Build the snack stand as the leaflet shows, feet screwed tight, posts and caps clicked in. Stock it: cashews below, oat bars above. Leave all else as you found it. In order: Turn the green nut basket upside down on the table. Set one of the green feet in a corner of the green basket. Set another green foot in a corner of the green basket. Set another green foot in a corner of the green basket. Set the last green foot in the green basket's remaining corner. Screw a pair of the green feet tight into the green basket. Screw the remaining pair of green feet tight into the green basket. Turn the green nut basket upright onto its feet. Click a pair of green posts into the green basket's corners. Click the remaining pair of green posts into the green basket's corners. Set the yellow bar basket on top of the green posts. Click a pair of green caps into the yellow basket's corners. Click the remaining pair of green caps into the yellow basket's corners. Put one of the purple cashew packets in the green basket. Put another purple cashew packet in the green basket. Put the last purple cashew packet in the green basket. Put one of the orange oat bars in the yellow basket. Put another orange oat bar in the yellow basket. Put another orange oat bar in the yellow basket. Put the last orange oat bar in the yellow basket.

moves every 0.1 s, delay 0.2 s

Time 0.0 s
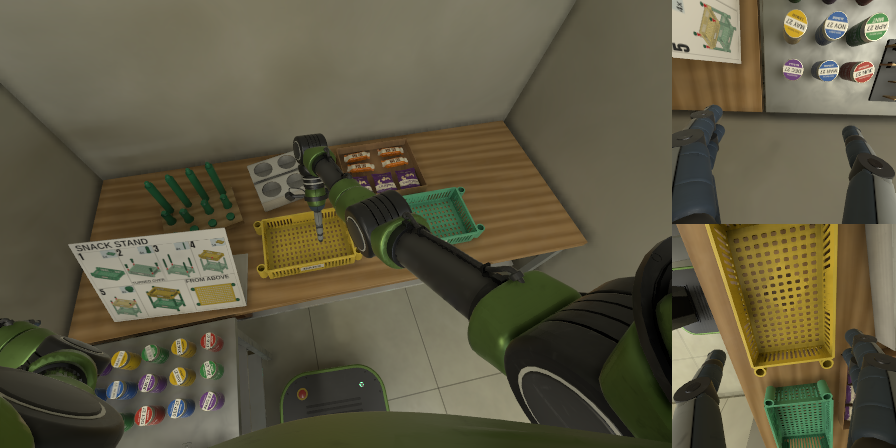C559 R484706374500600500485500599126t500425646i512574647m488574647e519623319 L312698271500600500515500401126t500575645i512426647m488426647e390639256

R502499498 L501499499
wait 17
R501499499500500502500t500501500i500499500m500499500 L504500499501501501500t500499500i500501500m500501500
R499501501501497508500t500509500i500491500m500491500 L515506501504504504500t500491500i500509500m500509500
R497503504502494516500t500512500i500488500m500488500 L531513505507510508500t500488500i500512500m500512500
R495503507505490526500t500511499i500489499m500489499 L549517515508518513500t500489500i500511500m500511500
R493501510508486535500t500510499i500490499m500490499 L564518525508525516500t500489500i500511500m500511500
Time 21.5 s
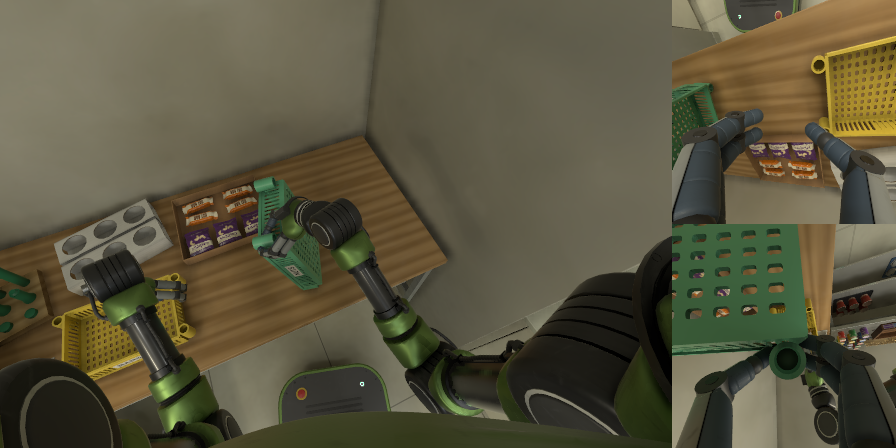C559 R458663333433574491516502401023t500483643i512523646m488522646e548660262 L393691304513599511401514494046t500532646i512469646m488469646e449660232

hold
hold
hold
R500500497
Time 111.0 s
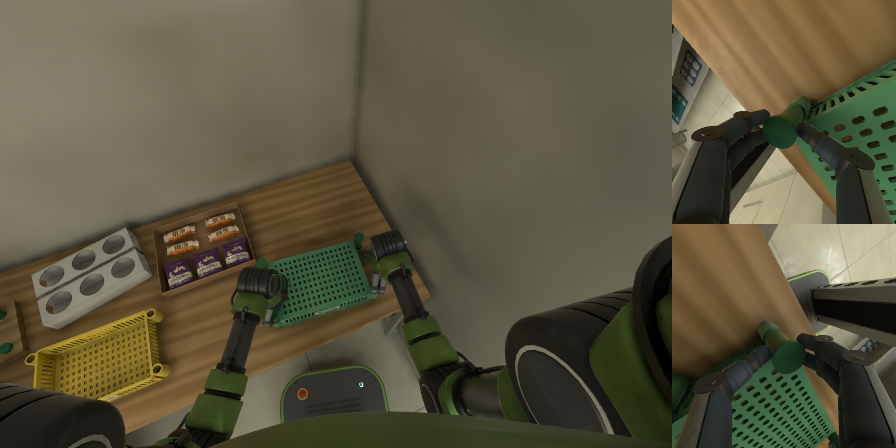C559 R531733330497593464494464407027t500479645i512522647m488523647e553660252 L452733306484593467540536584028t500522646i512477647m488478647e442659225

R503499498500548500500i500485495m500484495 L502500497500549500500t500478490i500518494m500518494
R503500497500563500500t500518492i500484494m500483494 L502499495500563500500t500480491i500517494m500517494
R503500496500571499500 L503499495500572500500t500480492i500518494m500517494
R503500496500576499500t500518492m500482494 L502500495500575499500
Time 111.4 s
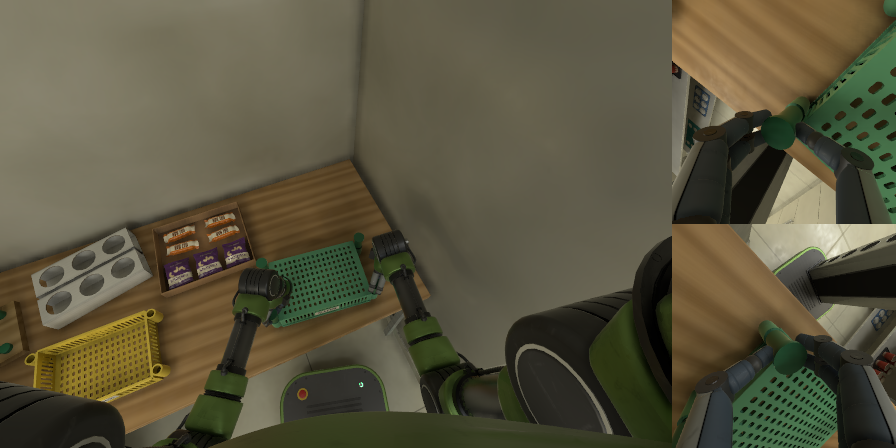C559 R531733330482593468455464418023t500482644i512521646m488522647e553660250 L452733305472593477572537559023t500519644i512479646m488480646e441659224

R503499496500577499500 L502500496500577499500m500517494
R502500497500578500500t500519492i500483494 L501500496500577499500t500481492
R501500496500578500500m500481493 L500500496500578500500
R500500496500578500500t500520492 L499500496500578500500
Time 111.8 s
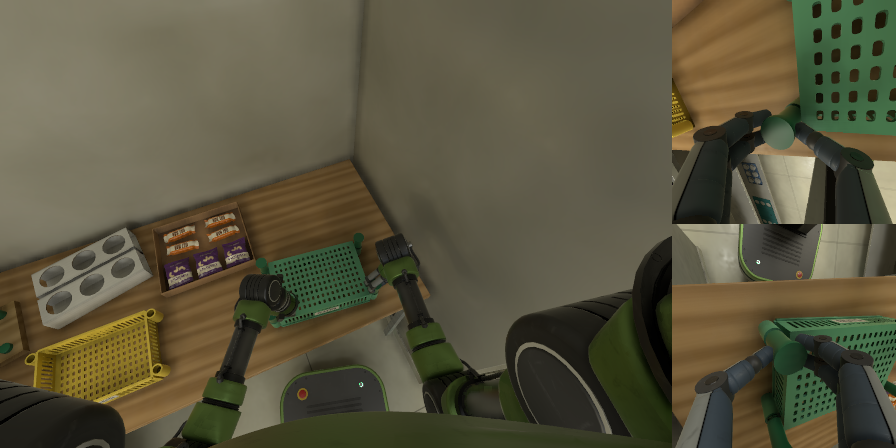C559 R531733329465593492409464479022t500482644i512520646m488521647e554659247 L452733304464593506592536486022t500518644i512478646m488480646e440658220

R500499496500577500500i500482494 L498500496500578500500
R499499496499577500500 L498500496500578500500
R498499495499577500500 L497499497500578500500
R498499496499578500500 L497500497499578501500
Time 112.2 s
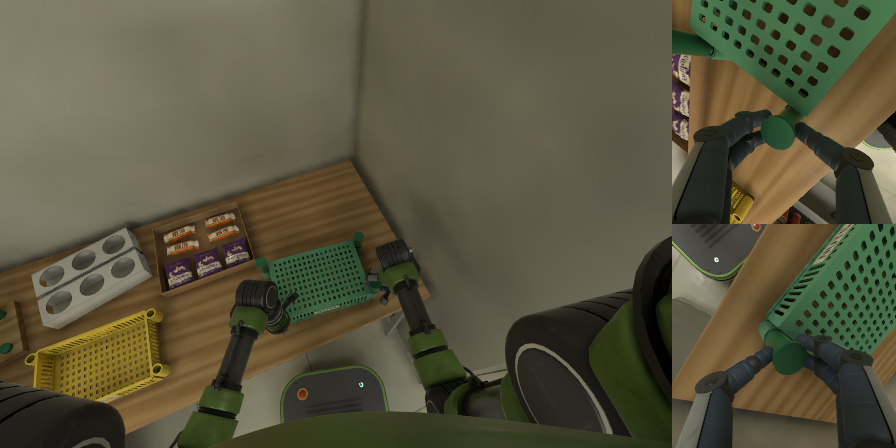C559 R531733329471593522425464555022t500482644i512520646m488521646e555659244 L451733304481593531549537421022t500518644i512479646m488480646e440658217

R497499497500578500500 L497500498499577501500
R497500498500578500500 L497500499500577501500
R496500499500577501500 L497499500500578501500
R496500499500578501500 L497499501500578501500
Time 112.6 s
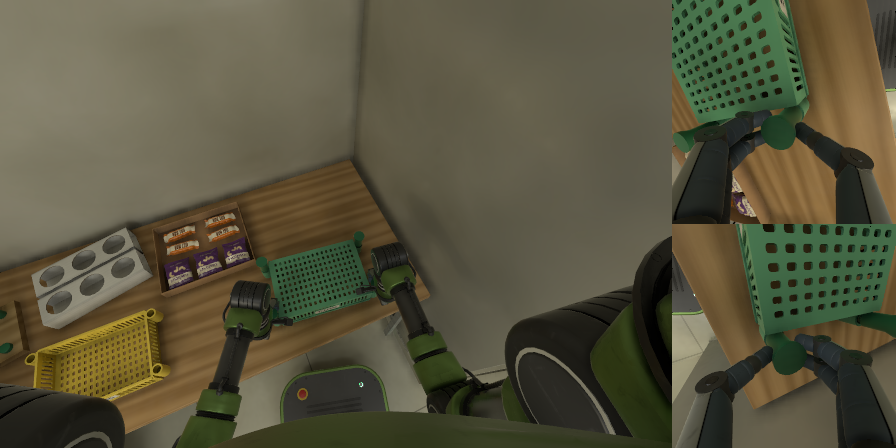C559 R530733329498593536492464593022t500482644i512520646m488521646e555659244 L451734304511593535472536411022t500518644i512479646m488480646e441658217

R497500499500578501500 L497499502500578501500
R497500500500578501500 L497500502500578500500
R498500501500578500500 L498499503500578500500
R498499502500578500500 L499499503501578500500
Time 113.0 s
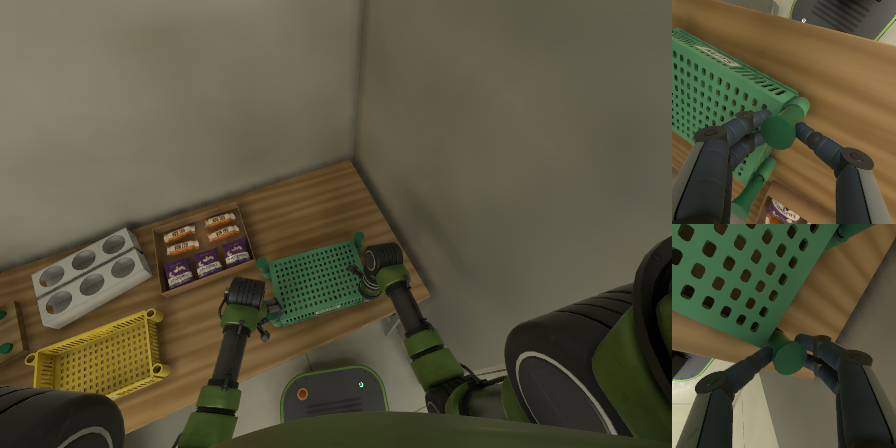C559 R530734329525593526566464566022t500482644i512520646m488521646e555659246 L451734305534593514415536463022t500518644i512479646m488480646e442658219

R499499502500578500500 L500499503501578500500
R499500502501577500500 L500499503501578500500
R500500502501577500500 L501499502501578500500
R501500502501576500500t500515494i500487495m500485495 L502500502501576500500t500486495i500514495m500513495
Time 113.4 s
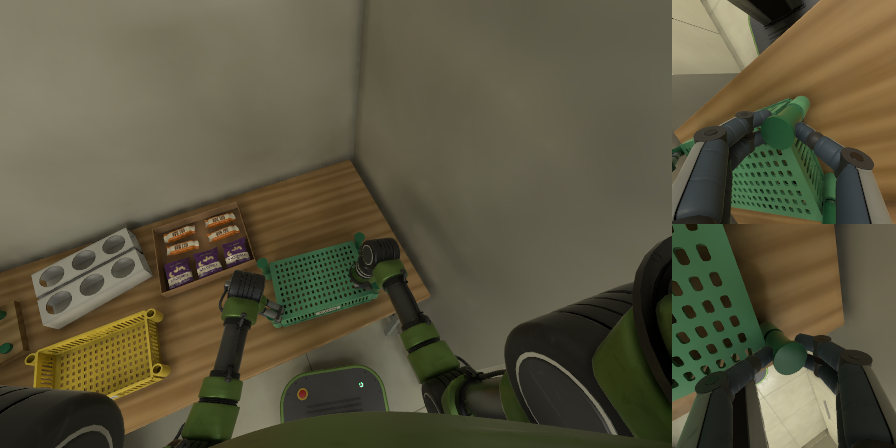C559 R530734329536593497593464494022t500482644i512520646m488521646e554660249 L451734305533593484416537541022t500518644i512479646m488480646e443659223

R502500502501568500500t500505499i500495499m500495499 L502500502501568500500t500495499i500505499m500505499
R502500502501556500500t500499500i500501500m500501500 L502500501501556500500t500501500i500499500m500499500
R501500501501537500500t500498500i500502500m500502500 L501499500501537500500t500502500i500498500m500498500
R500500501500520500500t500497500i500503500m500503500 Lt500503500i500497500m500497500
